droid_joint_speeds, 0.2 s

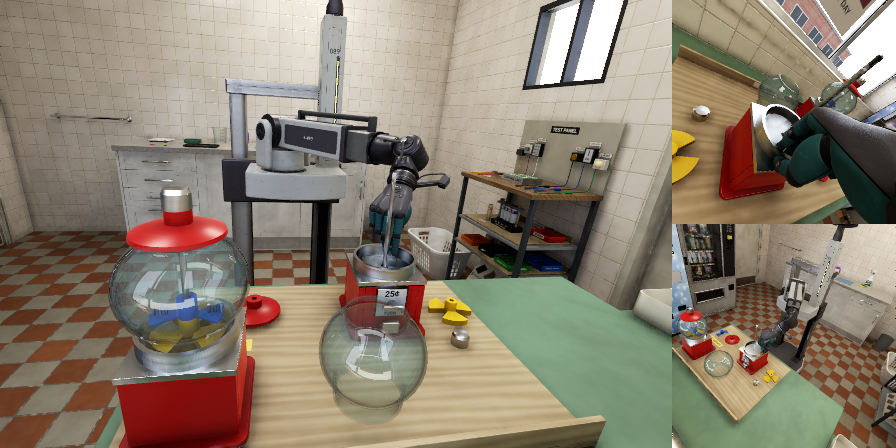R joints -32 89 58 -43 -72 73, 631 218 142, 12 -9 -99, 82 -55 15, 2, tips 15 42 121, 24 59 122, 6 59 122, -8 29 64, -17 31 56. Torso joints 655. Base. Camera 1234 -17 401, -93 17 -32, 16 98 6

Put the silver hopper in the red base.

[0.01, -0.01, -0.013, 0.01, 0.07, -0.06, 1.00, 0.000, 0.000, 0.000, 0.000, 0.000, 0.000, 0.000, 0.000, 0.000, 0.000, 0.000, 0.000, 0.000, 0.000, 0.000, 0.000, 0.000, 0.000, 0.00]
